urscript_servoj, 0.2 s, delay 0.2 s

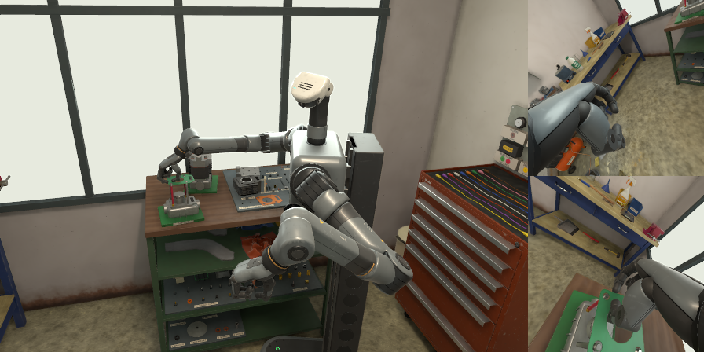R joints 35 61 -32 101 56 -64 30, 651 -289 176, -2 6 -100, 99 15 -1, 4, tips 17 30 108, 25 57 109, 6 44 69, -13 41 61. L joints -48 37 77 138 98 -92 -20, 220 511 284, 0 0 -100, -98 19 0, 10, tips 18 -28 107, 26 -65 109, 6 -44 75, -13 -40 67. Torso joints 727. Camera 156 1247 957, 5 -90 -43, -100 -6 2
servoj([0.6043, 1.0652, -0.5501, 1.7592, 0.9698, -1.1185, 0.5217]) # right
rq_move(244) # right
set_thumb([0.017, 0.030, 0.108]) # right
set_index([0.025, 0.057, 0.109]) # right
set_middle([0.006, 0.044, 0.069]) # right
set_ring([-0.013, 0.041, 0.061]) # right
servoj([-0.8325, 0.6457, 1.3513, 2.4165, 1.7175, -1.6094, -0.3412]) # left
rq_move(228) # left
set_thumb([0.018, -0.028, 0.107]) # left
set_index([0.026, -0.065, 0.109]) # left
set_middle([0.006, -0.044, 0.075]) # left
set_ring([-0.013, -0.040, 0.067]) # left
set_torso([0.727])

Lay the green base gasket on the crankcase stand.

servoj([0.5964, 1.0575, -0.5566, 1.7530, 0.9585, -1.1067, 0.5218]) # right
rq_move(255) # right
set_thumb([0.018, 0.034, 0.106]) # right
set_index([0.025, 0.053, 0.107]) # right
set_ring([-0.013, 0.041, 0.062]) # right
set_thumb([0.018, -0.028, 0.108]) # left
set_index([0.025, -0.065, 0.109]) # left
set_middle([0.006, -0.044, 0.074]) # left
